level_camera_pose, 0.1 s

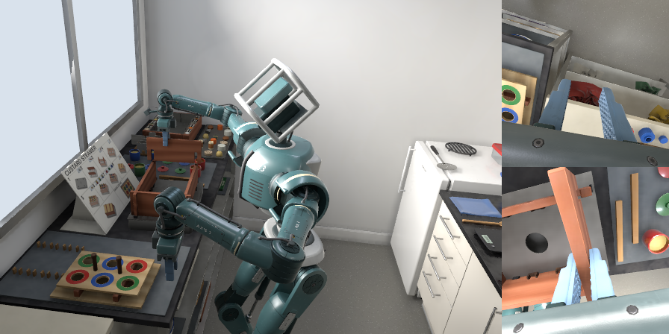R -331 775 1777, 1 100 0, 4 0 100, 12. L -159 751 889, 0 100 0, -4 0 -100, 34. Base. Camera 1838, 3 44 90, 100 -6 0
R417694694501600500504500600012 L460688472500600500496500400034 B500500500

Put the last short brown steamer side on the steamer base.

R418697694500600500503500600000
